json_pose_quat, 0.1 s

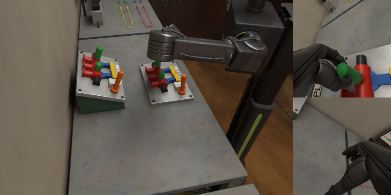R 411 -341 276, 0 0 -100, 100 0 0, 81, tips 13 -10 103, 18 89 104, 3 90 105, -11 90 102, -24 88 86. L 432 -46 123, 0 0 -100, -81 58 0, 24, tips 13 -22 104, 20 -58 105, 5 -58 104, -9 -36 47, -18 -35 42. Base. Camera 271 926 749, 16 -71 -68, -97 -23 0
{"right": {"position": [0.411, -0.341, 0.276], "rotation": [0.001, 0.707, 0.707, 0.000], "gripper": 0.081, "thumb": [0.013, -0.010, 0.103], "index": [0.018, 0.089, 0.104], "middle": [0.003, 0.090, 0.105], "ring": [-0.011, 0.090, 0.102], "little": [-0.024, 0.088, 0.086]}, "left": {"position": [0.432, -0.046, 0.123], "rotation": [0.001, 0.457, -0.889, 0.001], "gripper": 0.024, "thumb": [0.013, -0.022, 0.104], "index": [0.020, -0.058, 0.105], "middle": [0.005, -0.058, 0.104], "ring": [-0.009, -0.036, 0.047], "little": [-0.018, -0.035, 0.042]}, "base": [0.000, 0.000, 0.000]}

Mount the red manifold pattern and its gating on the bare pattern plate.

{"right": {"rotation": [0.001, 0.707, 0.708, 0.000]}, "left": {"position": [0.432, -0.047, 0.118], "gripper": 0.009, "thumb": [0.015, -0.038, 0.100], "index": [0.019, -0.049, 0.102], "middle": [0.005, -0.051, 0.102], "little": [-0.018, -0.034, 0.043]}}
